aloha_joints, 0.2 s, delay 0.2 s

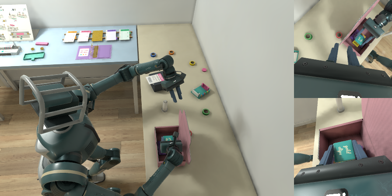R joints 57 17 -41 80 -94 78 -45, 535 23 60, 1 80 -60, 100 -1 0, 54. L joints 93 32 -53 71 -90 95 -21, 590 158 249, 30 -47 -83, -87 -49 -3, 26. Torso joints 244. Base. Camera 373 -520 1090, 5 64 -77, 100 -8 0
[1.620, 0.563, -0.926, 1.237, -1.563, 1.659, -0.364, 0.24, 0.988, 0.290, -0.708, 1.404, -1.637, 1.369, -0.787, 0.49, 0.244, 0.000, 0.000, 0.000]

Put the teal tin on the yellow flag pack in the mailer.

[1.620, 0.563, -0.926, 1.236, -1.563, 1.659, -0.364, 0.24, 0.963, 0.294, -0.716, 1.398, -1.643, 1.350, -0.812, 0.62, 0.244, 0.000, 0.000, 0.000]
